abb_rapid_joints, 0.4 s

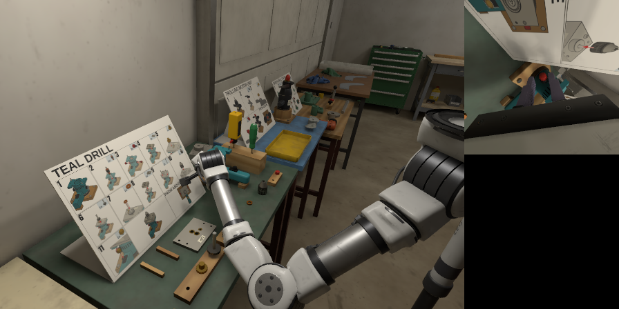R joints -50 51 77 102 117 57 -119, 839 -148 77, 48 -62 -62, 81 4 59, 27. Torso joints 669. Base. Camera 379 544 593, 41 -78 -47, -87 -49 5
MoveAbsJ [-50.3,51.1,77.0,101.7,116.9,57.0,-118.6], vmax, fine, tool0;
g_MoveTo 27.0;
Set_torso [668.6];
Set_base [0.0,0.0,0.0];

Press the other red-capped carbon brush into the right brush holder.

MoveAbsJ [-50.4,51.5,77.3,102.5,117.8,57.3,-119.4], vmax, fine, tool0;
Set_torso [669.5];
